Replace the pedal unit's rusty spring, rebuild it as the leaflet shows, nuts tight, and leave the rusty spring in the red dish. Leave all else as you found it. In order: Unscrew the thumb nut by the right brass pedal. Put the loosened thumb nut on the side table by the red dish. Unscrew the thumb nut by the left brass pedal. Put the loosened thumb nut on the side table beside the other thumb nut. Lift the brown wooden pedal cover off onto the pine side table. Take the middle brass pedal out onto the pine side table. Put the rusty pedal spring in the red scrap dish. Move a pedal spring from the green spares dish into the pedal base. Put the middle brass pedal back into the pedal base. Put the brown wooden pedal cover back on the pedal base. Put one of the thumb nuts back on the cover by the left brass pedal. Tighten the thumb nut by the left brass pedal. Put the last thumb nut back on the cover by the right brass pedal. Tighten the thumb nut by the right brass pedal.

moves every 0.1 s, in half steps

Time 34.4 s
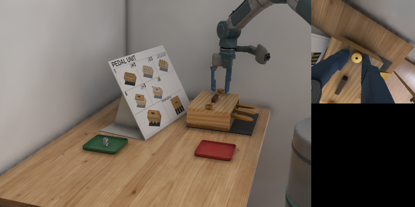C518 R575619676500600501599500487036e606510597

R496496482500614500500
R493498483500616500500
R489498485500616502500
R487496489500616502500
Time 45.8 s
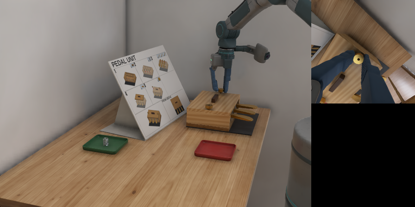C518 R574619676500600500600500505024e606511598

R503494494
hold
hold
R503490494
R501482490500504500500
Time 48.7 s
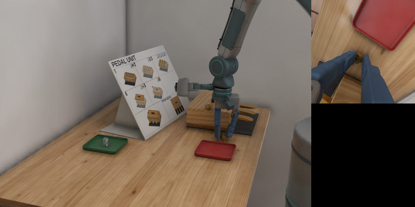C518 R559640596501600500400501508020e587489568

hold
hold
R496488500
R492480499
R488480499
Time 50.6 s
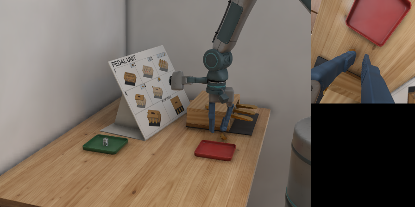C518 R554634597501600500400501507020e588486565

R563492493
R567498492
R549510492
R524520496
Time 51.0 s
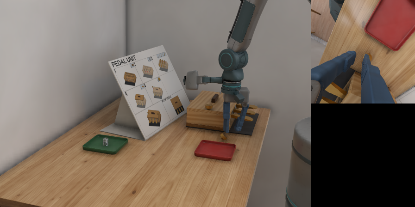C518 R567634596500600500400500507020e593484566

R502516498
R490504499
R486496499
R486496497
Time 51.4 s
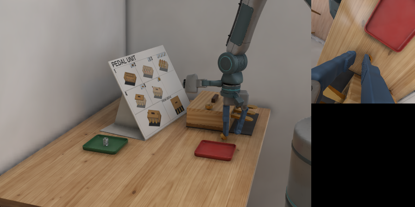C518 R566636596501600500400501508020e592485567

R484496499
R484496499
hold
R498498498
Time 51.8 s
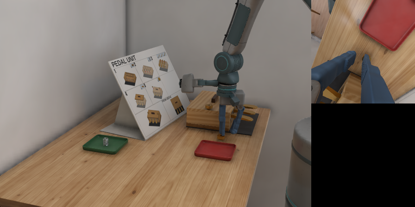C518 R563636596501600500400501507020e590486567

hold
hold
R497482506500516500513
R494464518500534500500
R489440531500558502500
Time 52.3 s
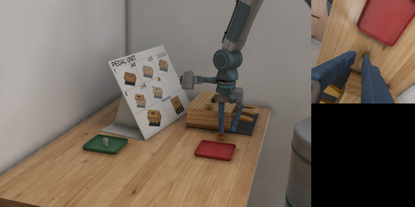C518 R562633598501600500402501519022e592484566

R484424541500578502500
R482416547502588500500
R482420549502588498500
R482440547502576500500
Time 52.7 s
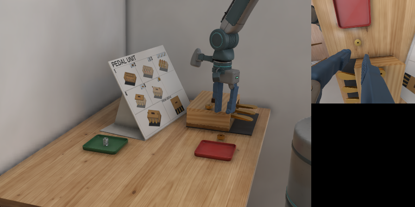C518 R558617607500600500430500572033e598479563

R482462549500566500500
R477480560500568500500
R474490570502570498500
R479496558502558498500
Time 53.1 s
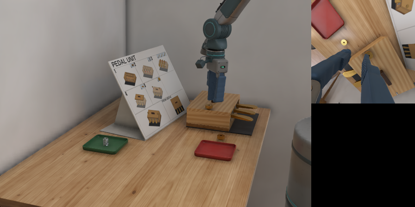C518 R554611620500600499475500597033e597482567

R485496539502540500500
R492496517502520500500
R500496504502506500500
hold
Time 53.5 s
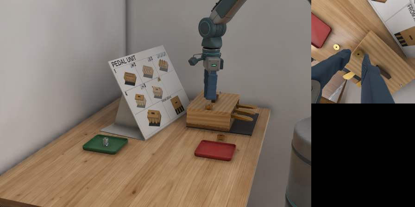C518 R551611626500600500494500600033e596485570

hold
R500518496
R500538496502500500500
R500544496
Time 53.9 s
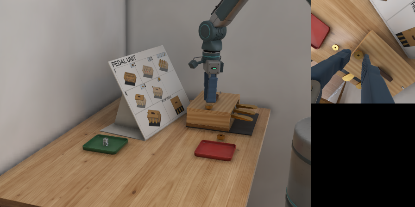C518 R551615626500600501493499600033e595486571

R500536496
R503520494
R503506492
hold
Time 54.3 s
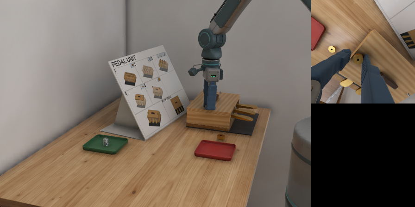C518 R551621625500600501493499600033e593489573

R501498494
hold
R500498496500500500481
hold
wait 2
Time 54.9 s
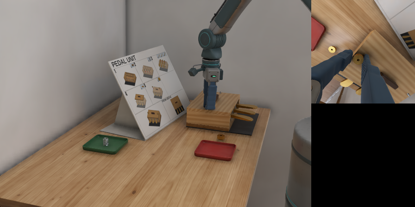C518 R551621625500600501493499600025e593489573

hold
hold
hold
hold
R498498496498474500500
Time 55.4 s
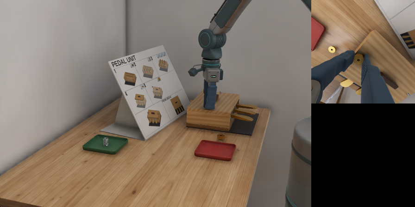C518 R551621625500600502493498600024e593489572

R496498496498442500500
R493498493498412498500
R491498491498392498500
R491498487500382500500
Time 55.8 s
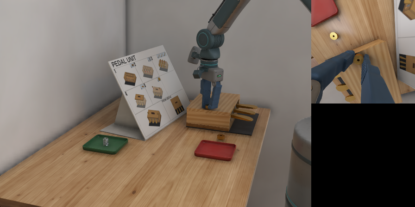C518 R550621625500600501448499585024e592489572

R493498485498380500500
R495498486498380500500
R497498484498380500500
R501498484498380498500
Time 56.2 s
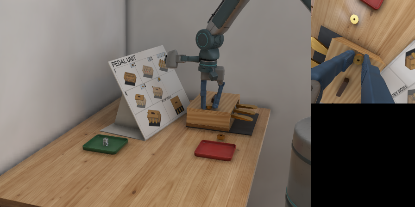C518 R549621622499600501400499502024e592488571

R503496484500380498500
R505496484500380498500
R509496487500380498500
R511496489500380496500
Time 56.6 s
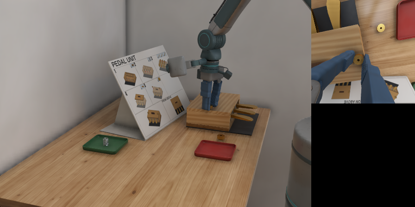C518 R550621620499600501435500424024e593487570

R513496491500380496500
R513496493500378496500
R512496495500378496500
R512496499502380496500
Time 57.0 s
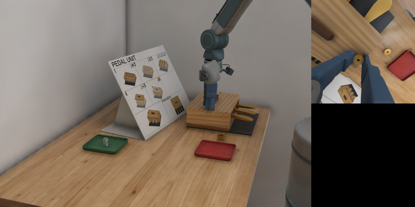C518 R552621619499600500519501402024e594486570

R512496501502380496500
R510496503502380498500
R510496505502380498500
R507496507502378498500
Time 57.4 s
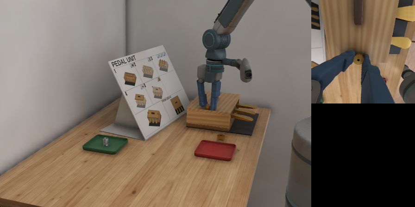C518 R554621621499600500588501452024e595486571

R503496506504382498500
R501496506504402498500
R502496502502426498512
R500496500502458500500
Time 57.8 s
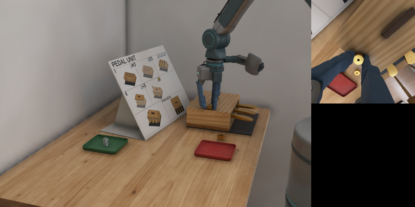C518 R555621623500600500597500523024e595487572

hold
hold
hold
hold
R500496498500502500500
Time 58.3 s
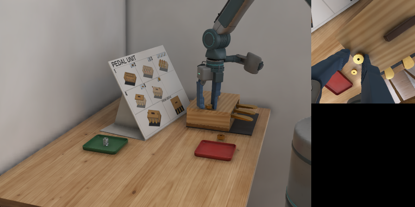C518 R555621623500600501596500529036e595487571

R504494498500508500500
R508492497500522500500
R509492491500562500500
R503496484500600500500
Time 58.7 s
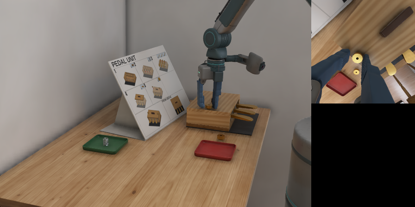C518 R556620622500600501600500508036e596486571

R498498482500618502500
R494496481500620502500
R491496483500622502500
R487498487500622500500
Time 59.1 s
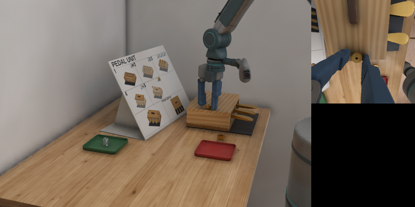C518 R555620619500600501570501428036e595485569

R487498491500620502500
R485498493500620502500
R484496495500620502500
R484496499500620502500
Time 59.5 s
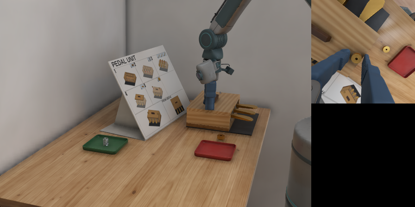C518 R551620618501600501488501401036e593486569

R486496505500622504500
R487498509500622504500
R489498511500620502500
R491498511502620502500
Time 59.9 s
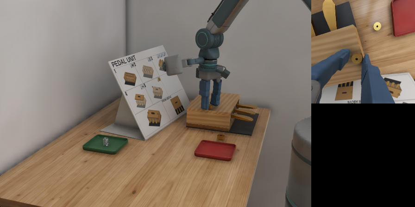C518 R548620620500600500415500447036e592488570

R497496514502620502500
R501496516502620502500
R505498514502620500500
R507498513502620500500
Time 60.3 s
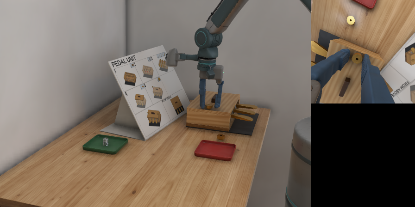C518 R548620623500600500406500533036e592489571

R509496511502620500500
R513496509502622502500
R518498506502622500500
R518498504500620500500
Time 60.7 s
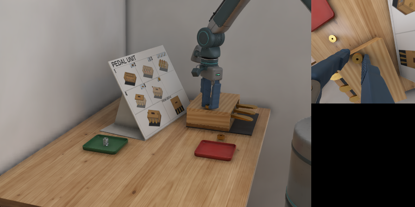C518 R550620626499600501467499594036e593489573

R516496499500620500500
R516496495500614500500
R511500491500578500500
R505504488500538498486
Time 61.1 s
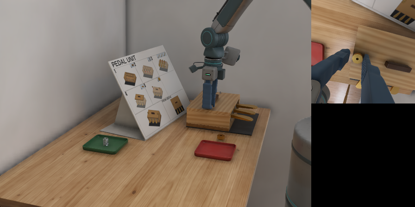C518 R553620625499600501542500591036e595488573

R501502492500514498500
hold
hold
hold
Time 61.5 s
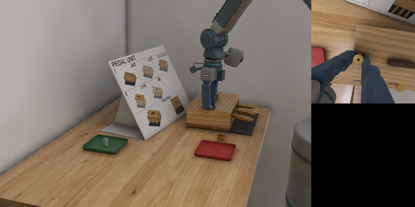C518 R553621625500600501548499588024e594488572

R500496496500498500496
R500496498500492500500
R496496498500462500500
R492496499500426500500
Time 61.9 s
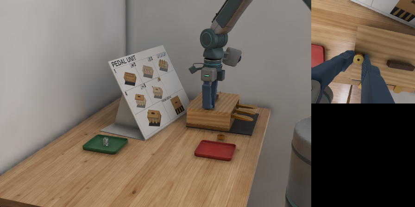C518 R553621625500600501537499593024e594488572

R490496497500398500500
R488496495500384500500
R489496493500380500500
R489496489500380500500
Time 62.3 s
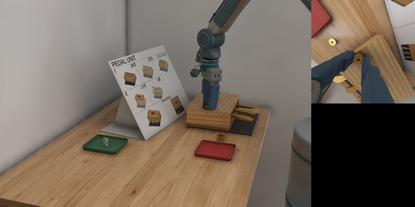C518 R550621625501600501458499591024e593489572

R491496487500380502500
R493496485498380500500
R495496484498380500500
R498496482498378500500
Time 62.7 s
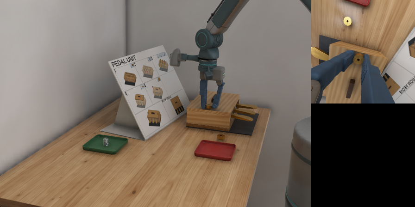C518 R549621623500600502406500535024e592488571

R502496482498378500500
R504496482498380498500
R508496483498380498500
R509496485498380498500
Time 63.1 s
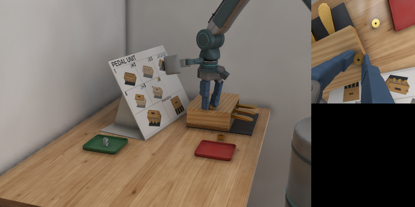C518 R549621620499600502420500440024e592487570

R511496487498380498500
R513496489500380498500
R515496493500380496500
R514496495500380496500
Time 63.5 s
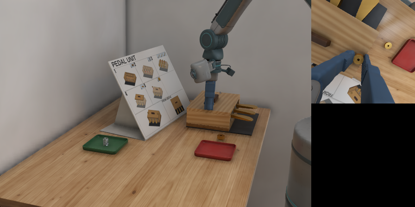C518 R551621619499600501497501400024e594486569

R514496499500380496500
R514496501500380496500
R512496503502390496500
R510496503502406498500
